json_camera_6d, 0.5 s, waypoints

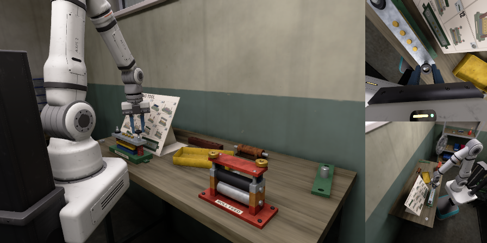R -188 35 957, 5 97 25, 97 -11 22, 29. Base. Camera 402, -5 -97 -25
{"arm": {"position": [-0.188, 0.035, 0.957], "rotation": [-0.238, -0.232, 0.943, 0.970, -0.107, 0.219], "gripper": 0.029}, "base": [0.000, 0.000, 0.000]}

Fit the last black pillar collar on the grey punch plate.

{"arm": {"position": [-0.187, 0.056, 0.962], "rotation": [-0.238, -0.232, 0.943, 0.970, -0.106, 0.219], "gripper": 0.000}, "base": [0.000, 0.000, 0.000]}
